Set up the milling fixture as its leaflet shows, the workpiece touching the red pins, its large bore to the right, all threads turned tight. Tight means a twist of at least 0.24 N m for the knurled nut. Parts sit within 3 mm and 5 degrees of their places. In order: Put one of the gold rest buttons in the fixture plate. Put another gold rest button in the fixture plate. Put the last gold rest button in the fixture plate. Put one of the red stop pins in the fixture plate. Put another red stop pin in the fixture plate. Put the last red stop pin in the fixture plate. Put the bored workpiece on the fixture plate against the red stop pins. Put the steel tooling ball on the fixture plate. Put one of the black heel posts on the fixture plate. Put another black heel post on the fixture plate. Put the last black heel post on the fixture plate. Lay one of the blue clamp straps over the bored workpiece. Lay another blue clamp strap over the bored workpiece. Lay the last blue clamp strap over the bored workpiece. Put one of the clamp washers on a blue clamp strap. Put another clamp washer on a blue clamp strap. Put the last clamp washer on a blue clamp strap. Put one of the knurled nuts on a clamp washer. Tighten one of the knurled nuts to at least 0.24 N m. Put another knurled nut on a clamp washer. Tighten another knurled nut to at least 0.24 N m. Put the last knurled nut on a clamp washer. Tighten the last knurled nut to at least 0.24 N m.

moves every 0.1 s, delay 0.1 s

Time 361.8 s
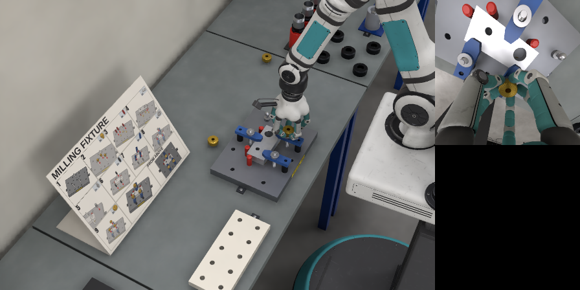C549 R545848564500600500579500561027t500479645i520489645m517514646r493520645l481495645e584694541

hold
Rt501521487i476526479m474478477r505467479
hold
hold
Rt501518490i475516481m478479481r510471481l526501484
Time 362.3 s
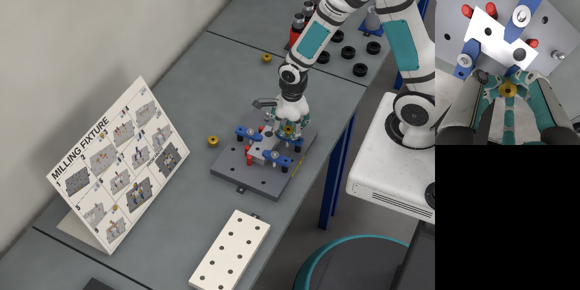C549 R545848565500600500578500563027t500479645i521494645m516515646r492519645l481494645e584694541

Rt500508496i489501495m490491494r504489494l512501494
R501499500t500500499i498492501m500500501r500501500l500501500
Rt500500499i499493501m500501500l499500500
Rt500500499i499494500r499500500
Rt500500499i500497499m500501499r499500499
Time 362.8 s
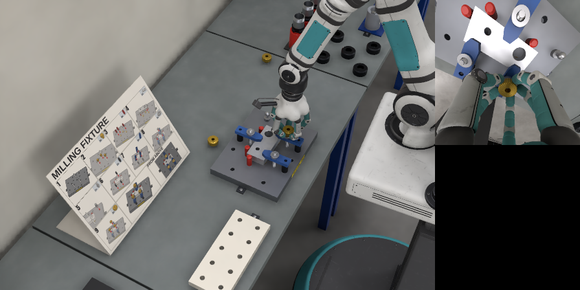C549 R545848565500600500578500562031t500476645i523494647m518516647r492521646l478494646e584694541

Rt500499500i501497499m500502499r498501499l499499499
Rt500495501i504497500m502506500r494504500l495497500
Rt500493501i505497500m501508500r492504501l493496500
Ri504499500m500506500r493502501l494498501
Rt500498501i502500501
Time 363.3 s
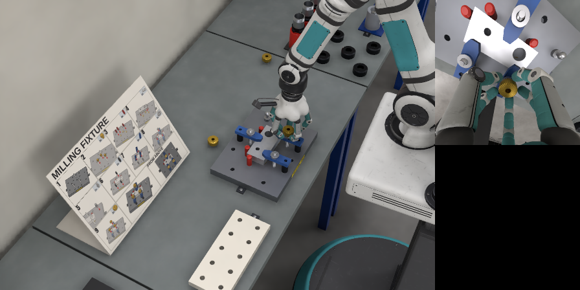C549 R545848565500600500579500562042t500471646i527490646m519522646r486525646l474491646e584694541

R501495500
R501489501t500500501i501501501m500501501r499500501
R501483510500495500500r499500500
R500479522500489500500
R498484536499484500500
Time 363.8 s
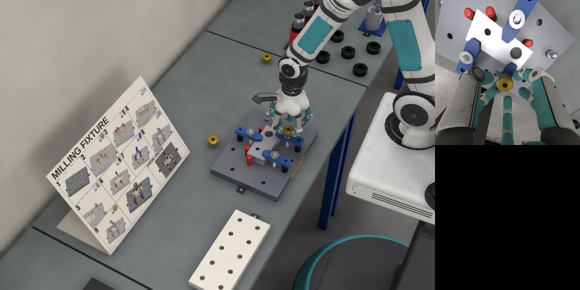C549 R545843567500600500575500566045t500470647i529491647m518525647r482524647l472491646e588693540

R496493547500480500500
R495499553500478500500
R496500554500478500500
R496500554501478500500
R496499553501478500500
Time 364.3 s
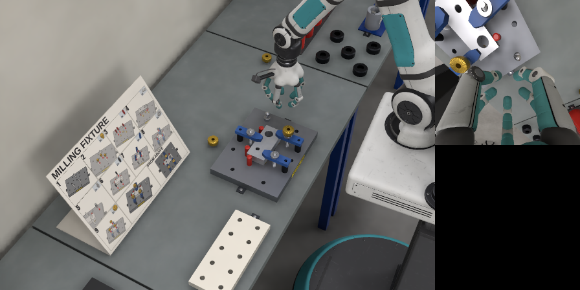C549 R543840594500600499545501589045t500470647i529491647m518525647r482524646l472491646e588696550

R496499553501478500500
R496499553501478500500
R495499553500478500500
R495499553500478500500
R496500553501478500500
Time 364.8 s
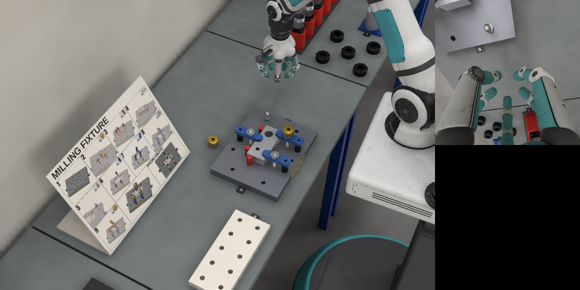C549 R540840623500600499505501600045t500470647i529491647m518525647r482524646l472491646e584705565

R496500552501478500500
R496500552501478500500
R495502552501478501500
R495508551501478501500
R496514549501478500500
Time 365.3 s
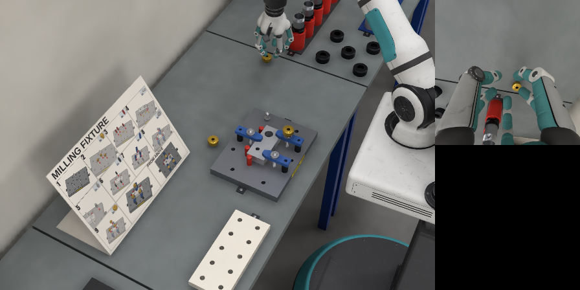C549 R537841652500600499464501593045t500470647i529491647m518525647r482524646l472491646e582718580

R497525542501478500500
R497534532501479500500
R499535518501484500500
R499528507501489501500
R500518501
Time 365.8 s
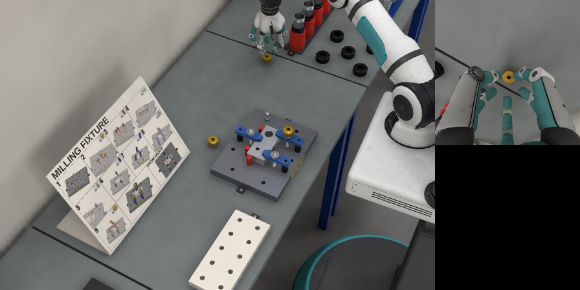C549 R536857670501600499434501575045t500470647i529491647m518525647r482524646l472491646e579741593

R500509498501499500500
R500503498
hold
hold
hold
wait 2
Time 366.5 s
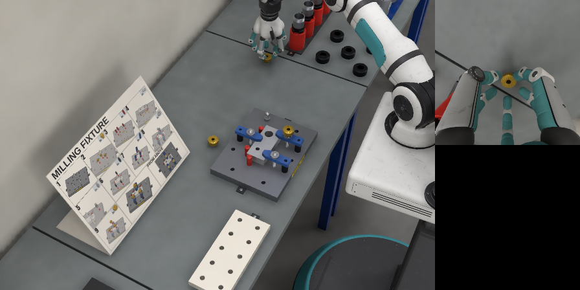C549 R536861670500600500432500573045t500470647i529491647m518525647r482524646l472491646e578744594

R500498497
hold
hold
hold
R500504499500499500500
R499510499500498501500
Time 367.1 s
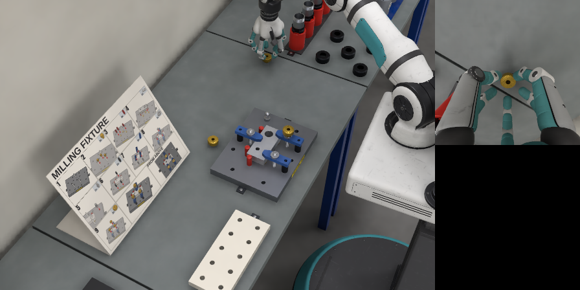C549 R536861669500600500432500573045t500470647i529491647m518525647r482524646l472491646e578744594

R499513499
R500513500500499500500
R500509499
R500505499
hold
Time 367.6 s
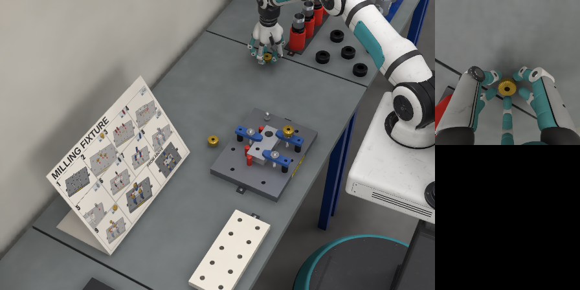C549 R535867670500600500430500571045t500470647i529491647m518525647r482524646l472491646e577749595

hold
Rt500503500i498500500m498498500l501500501
Rt500506500i495501500m496495500r503496501l504501501
Rr505494500l504501500
Rt500506499i494502499m496495499r503496500l506502499
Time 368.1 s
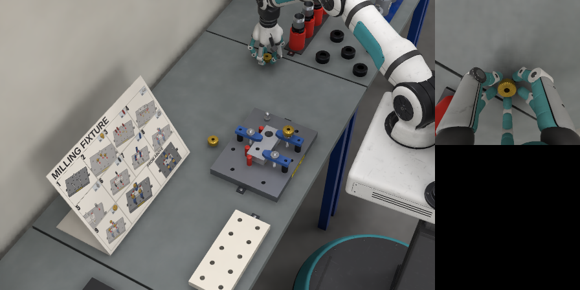C549 R535868670500600500430500571039t500473647i526491647m516522647r483523647l473491647e577749595

Rt500505500i494502500m496495500r503495500l506502500
Rr501498500
Rt500504498i495502497m497495497r504494497l505502497
Rt500511494i486505492m491487491r510486491l515505491
Rt500512493i486505491m490487490r510485490l515505490
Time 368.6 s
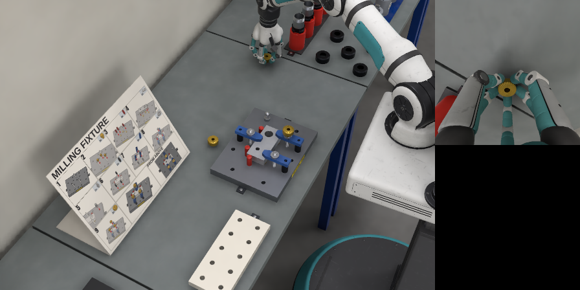C549 R535868670500600500430500571030t500477647i521493647m513518647r486519647l478493647e577749595

Rt500510495i488504494m492489493r508488493l513504493
Rt500510495i488503493m492489493r508488493l513505493
Rt500511494i486504493m491488492r509486492l514505492
Ri486504492m490487491r510486491l515506492
R501497499t500512494
R501493499500499500500i485504492r510485491l516506491
R501488498500497500500t500513493i484504491m490486490r510485490
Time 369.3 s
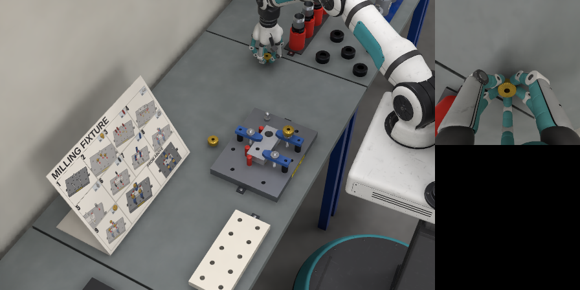C549 R535867670500600500430500571028t500478646i520494645m512517646r487519646l478493646e577749595

R500478496500488500500r510484490
R499469494500478500500
R498463487500471500500t500515491i482505489m488484488r512482488l520508488
R498463478500466500500t500517490i479506487m486481486r514480486l522509486
R496466471500464500500t500519489i476507485m484479484r515477483l525509484
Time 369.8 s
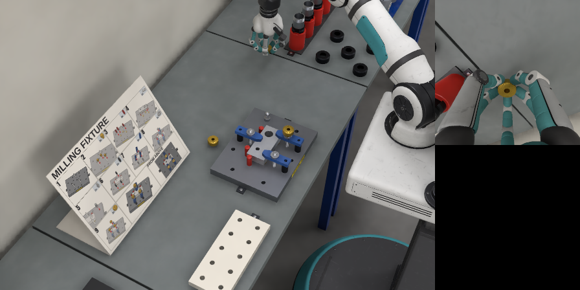C549 R535854666500600500409500542027t500478646i520494645m512517645r487518646l479493646e578739592

R495472465500465500500t500520488i475507484m484478483r516476482l526510482
R494478460500465500500i474507483m483477482r517475481l527510482
R493483458499464500500
R493488457499464499500t500521488
R494492457500465499500
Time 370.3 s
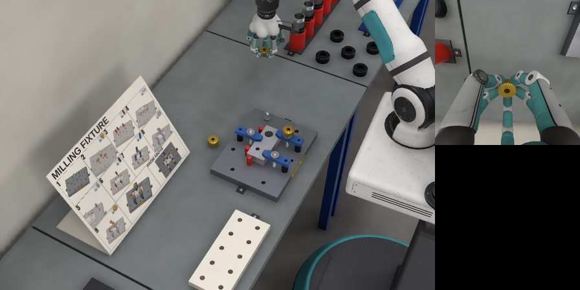C549 R531841646500600500403500476027t500479645i520494645m512517645r487518646l479493645e579720579

R494494456500465500500
R493496455499464500500
R493498455499464500500
R493499456500465500500
R494498456500465500500
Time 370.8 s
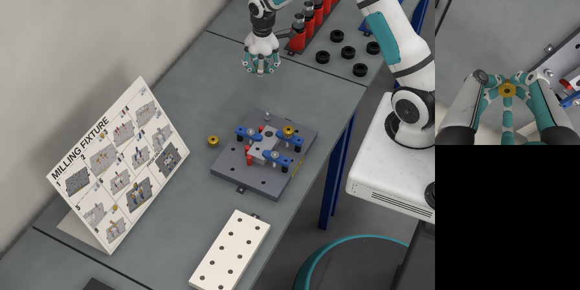C549 R527840622500600500440500420027t500479645i520494645m512517645r487518646l479493645e578710567

R494498456499465500500
R494499456499465500500t500520488i474506484r516475481l526511482
R493499456500465500500
R494499456500464500500
R494499456499464500500
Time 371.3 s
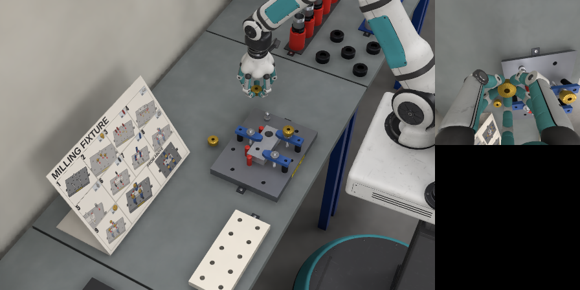C549 R522840598500600501502501400027t500479645i520494645m512517645r487518645l479493645e577703555

R494499456499465500500
R494499456499465500500
R494499457500465500500
R494500460500467501500
R496505471499474501500
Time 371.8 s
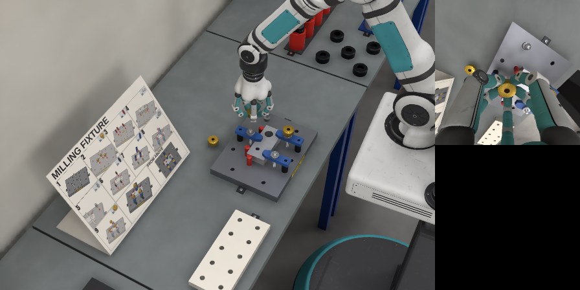C549 R518840574501600501564500423027t500479645i520494645m512517645r487518645l479493645e576699544

R499510483499482500500
R500510493499491500500
R500506499
hold
hold
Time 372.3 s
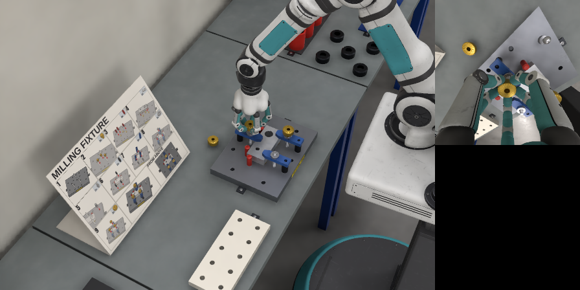C549 R517844567500600500580500440027t500479645i520494645m512517645r487518645l479493645e573700542

hold
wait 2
R502499501
R502499502
R502499501
Rt500521487i474505484l527511481
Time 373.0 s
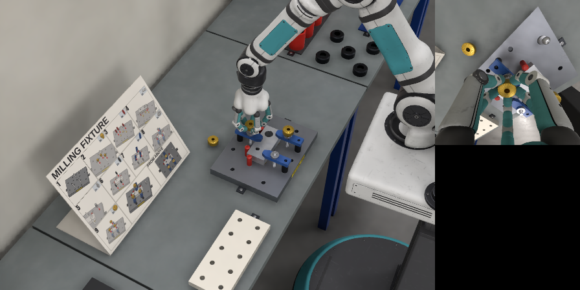C549 R517844568500600500579500439027t500479645i520494645m512517645r487518645l479493645e573700542

Rr515474480
R501499501
R501500502
R501501502
R501503501
R501504501
R501504500
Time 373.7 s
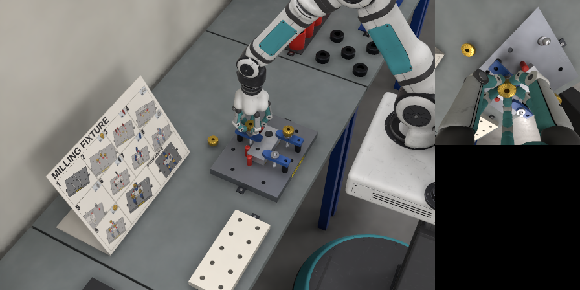C549 R517845568500600500579500439027t500479645i520494645m512517645r487518645l479493645e572701543

R502504500
hold
R501499500
hold
hold
hold
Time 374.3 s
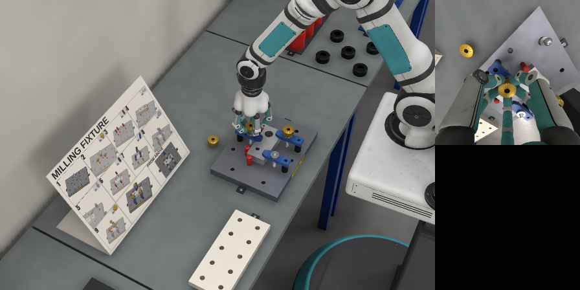C549 R517847568500600500579500439027t500479645i520494645m512517645r487518645l479493645e572702543

Rt500522487i473505483m483477481r516473480l528512481
hold
R501499500500505500500
R501499500500524500500
R501499500500543500500
R501499500500551500500
R501499501500552500500
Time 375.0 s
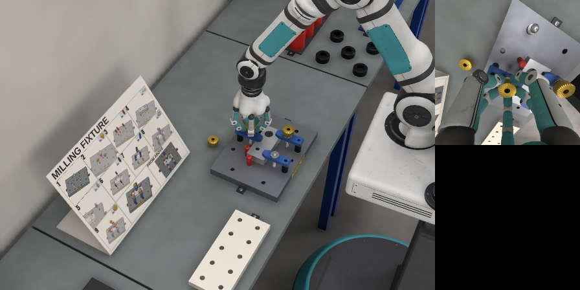C549 R517847568500600500546500411027t500479645i520493645m513516645r488518645l479493645e572702543

R501499501500553500500
R501499501500553500500
R501499501500553500500t500521487i474505484m482478482r514473480l527511481
R501499501500553500500
R501499501500553500500
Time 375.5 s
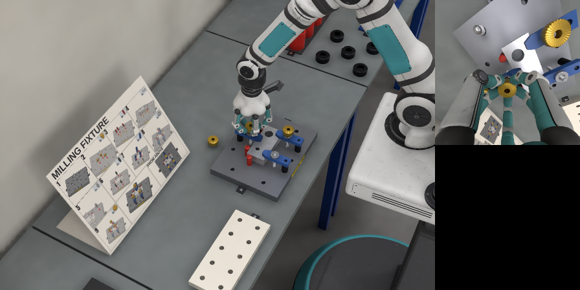C549 R517847568500600500451500413027t500479645i520493645m512517645r488518645l479494645e572702543

R501499501500552500500
R501499501500552500500
R502499501500553500500
R502499502500553500500
R502499502500553500500
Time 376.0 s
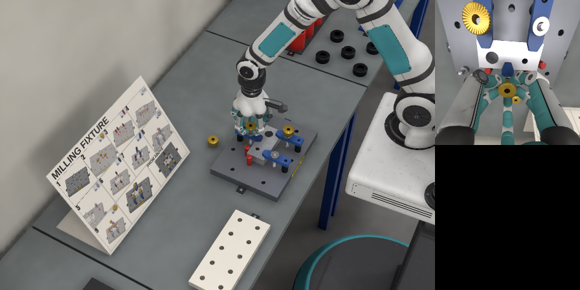C549 R517847568500600500400500493027t500479645i520493645m512517645r488518645l479494645e572702543

R502499502500553500500
R502499501500553500500
R502499501500553500500t500522487i474506484r514472480l528511481
R502499501500552500500
R503499501500552500500
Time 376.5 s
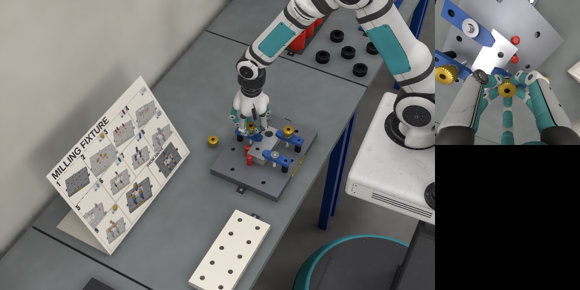C549 R517847568500600500440500580027t500479645i520493645m512517645r488518645l479493645e572702543

R503499501500553500500
R503499501500553500500
R503499501500553500500
R503499501500553500500
R503499501500553500500
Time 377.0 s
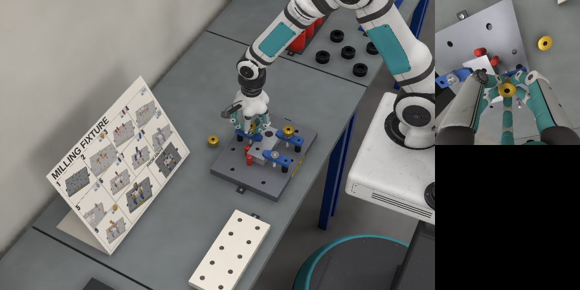C549 R517847568500600500534500594027t500478645i520493645m512517645r487518645l479493645e572702543

R503500501500553500500t500518490i479504488m485482487r512478485l523509486
R502500500500552500500t500507497i491502497m494493496r505491496l509504496
R502500500500552500500t500499500i500500501m501500500r500500501l500501500
R502500500500553500500i501500500r499500500l499500500
R502500500500552499500m500501499r499500499
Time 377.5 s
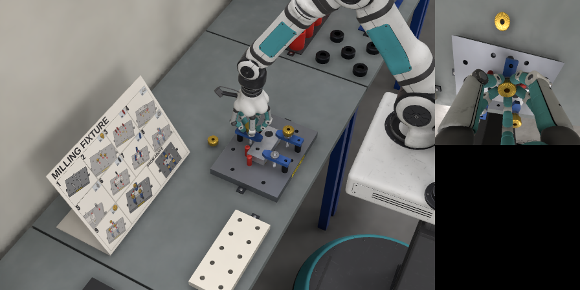C549 R517847568499600500597500524030t500477646i521493646m514517646r487519646l478493646e572702543

R502500500500521499500t500500499i500500499r499500499l500500499
R502500500500479500500t500498499i502500499m500502499r498501499l498499499
R502500500500454500500t500493500i507498500m504507500r496505500l494498500
R501499501500448500500t500491501i509497500m506508501r496506501l491498501
R501499501500447500500t500494501m504506501l494498501
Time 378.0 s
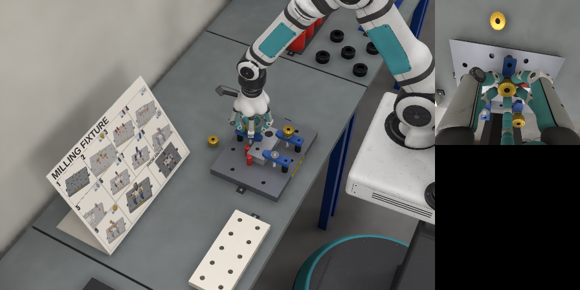C549 R517847568500600500594499535038t500472646i525492646m515521645r484522645l474491645e571702543

R501499501500447500500i504499501m502503501r498503501l497499501
R501499500500447500500i501499501
R501499500499447500500
R502499500499448500500i499500500
R501499501500448500500
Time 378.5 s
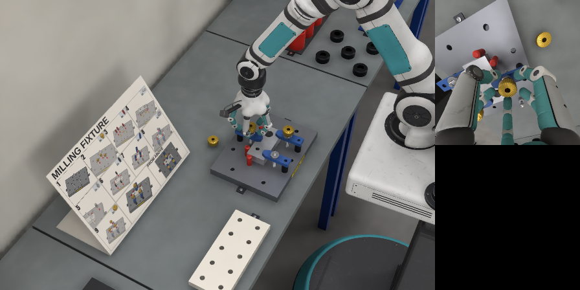C549 R517847568500600500521500598048t500468647i531490647m519526646r482526647l469490647e571702543

R501499501500447500500
R501500500500447500500
R501500500500448500500
R501499500500448500500
R501499500499447500500
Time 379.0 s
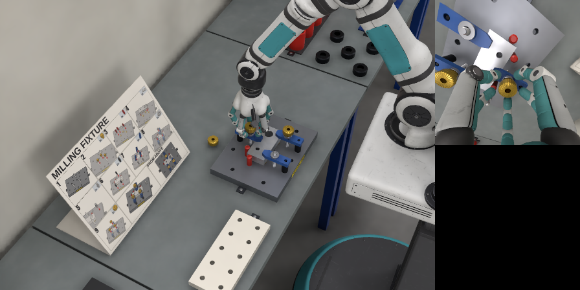C549 R517847568500600500430500572048t500468647i531490647m519526646r482526647l469490647e571702543

R502499500499447500500
R502499501500447500500
R501499501500447500500
R501499500500448500500
R501499500500448500500
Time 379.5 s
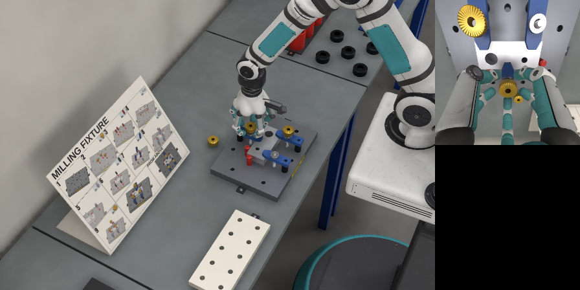C549 R517847568500600500402500480048t500468647i531490647m519526646r482526647l469490647e571702543

R501499500500447501500
R501499501500447501500
R502499501500448500500
R502499500500448500500
R501500500500447500500
